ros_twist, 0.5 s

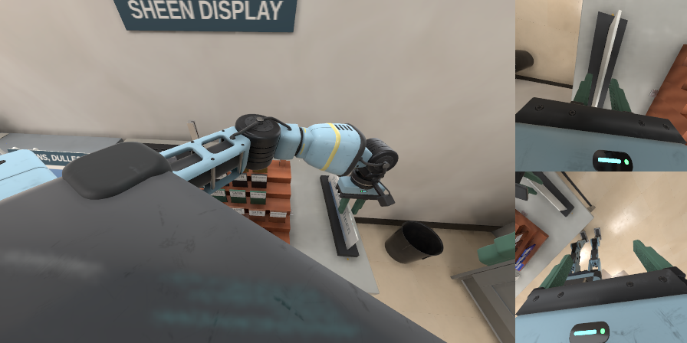R 317 -235 344, 0 0 -100, 1 -100 0, 110. L 487 -43 92, -15 -8 -99, -49 87 0, 32. Base. Head 33 47. Camera 83 44 588, 57 38 -73, 55 -83 0

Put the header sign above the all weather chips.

right_twist: {linear: {x: 0.000, y: 0.000, z: 0.000}, angular: {x: 0.00, y: 0.00, z: 0.00}}
right_gripper: {position: 0.110}
left_twist: {linear: {x: 0.000, y: 0.000, z: -0.022}, angular: {x: 0.00, y: 0.00, z: 0.00}}
left_gripper: {position: 0.000}
cmd_vel: {linear: {x: 0.000, y: 0.000}, angular: {z: 0.000}}
head: {pan: 0.00, tilt: 0.00}
